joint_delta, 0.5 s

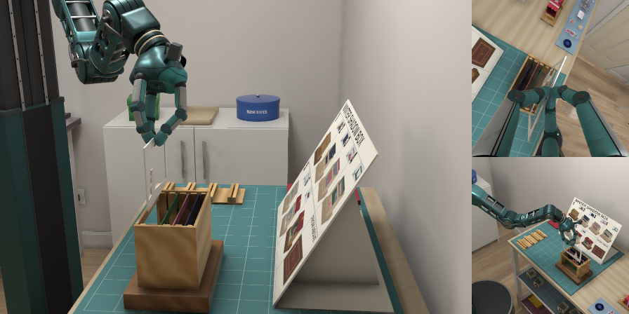R joints 37 47 75 18 -76 116, 597 -402 271, 17 -50 -85, -95 -32 -1, 0, tips 0 -9 151, 5 3 151, -5 3 150. Torso joints 777. Camera 1097 -1142 503, -41 87 -29, 91 42 -1

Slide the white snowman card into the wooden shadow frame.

R504497481507524489547t501534473i465479461m533476464
